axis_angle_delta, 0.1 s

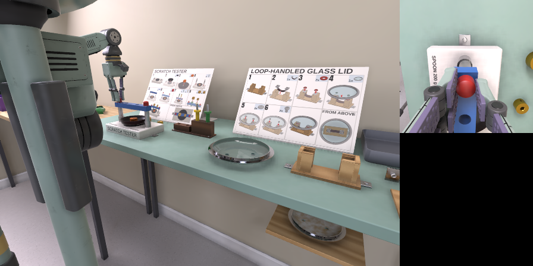R 684 257 149, 1 -1 -100, 97 -24 1, 20. Base. Camera -67 -413 274, 89 33 -31, 34 -94 -2

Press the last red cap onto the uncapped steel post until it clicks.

position: 0.0 0.0 -0.1; rotation: -0.02 0.98 0.22 0.1; gripper: 0.9
base: 0.0 0.0 0.0
